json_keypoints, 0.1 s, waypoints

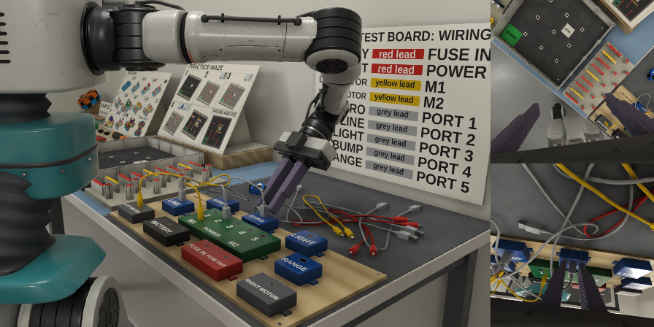R 166 -455 51, -46 53 -71, -75 -66 0, 23. L 439 -43 330, 0 0 -100, 0 -100 0, 128. Base. Camera -709 -447 364, 97 4 -25, 4 -100 0
{"right": {"points": [221.8, -518.7, 136.3, 182.2, -440.8, 51.4, 150.0, -468.9, 51.3]}, "left": {"points": [438.9, -42.9, 450.2, 439.1, -117.0, 330.2, 438.8, 31.0, 330.1]}, "base": [0.0, 0.0, 0.000]}

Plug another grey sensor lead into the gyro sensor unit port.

{"right": {"points": [221.1, -518.8, 135.9, 181.0, -441.5, 50.9, 150.1, -468.0, 51.1]}, "left": {"points": [438.6, -42.0, 449.7, 438.8, -116.1, 329.8, 438.5, 31.9, 329.7]}}
